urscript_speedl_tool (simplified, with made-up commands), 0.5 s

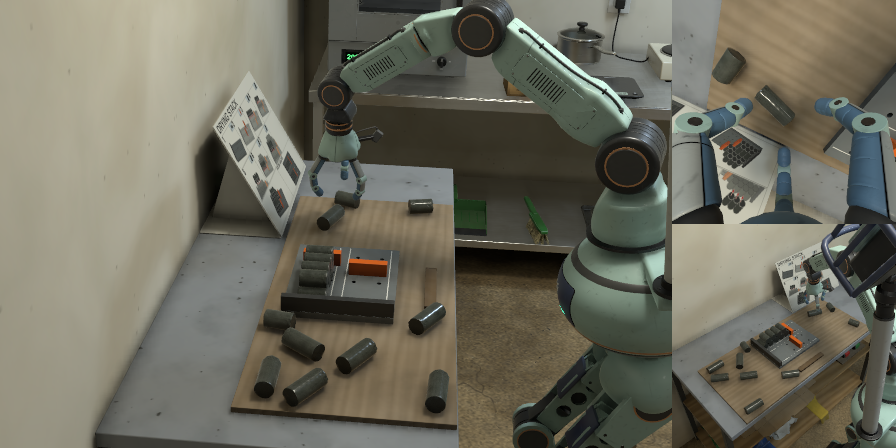R 25 871 1951, 4 98 17, -20 18 -96, 79, tips 0 -48 146, 41 24 147, -41 24 146. Base. Camera 993, 1 44 90, 100 -2 0

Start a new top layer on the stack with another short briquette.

speedl(in_tool([-0.007, -0.235, 0.094, 0.02, 0.02, 0.10]), a=5)
rq_move(113)
set_thumb([0.000, 0.000, 0.000])
set_index([0.000, 0.000, 0.000])
set_middle([0.000, 0.000, 0.000])
set_base([0.000, 0.000, 0.000])
